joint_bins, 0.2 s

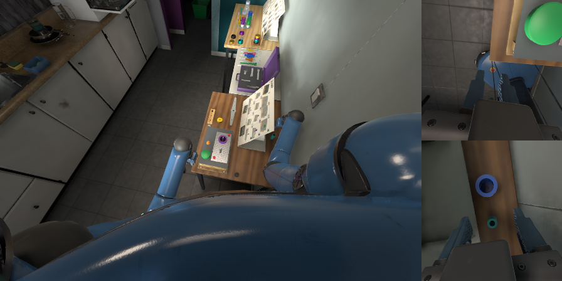R joints 42 16 81 4 -76 -18, 492 -562 120, 31 -19 -93, -41 -91 4, 67. L joints -30 0 106 0 -106 0, 384 41 127, 0 0 -100, -50 -86 0, 24. Torso joints 799. Base. Camera 93 -14 905, 45 -10 -89, -22 -98 0

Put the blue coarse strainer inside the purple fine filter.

126 143 97 131 144 124 182 128 128 128 128 128 128 66 128 128 128 128
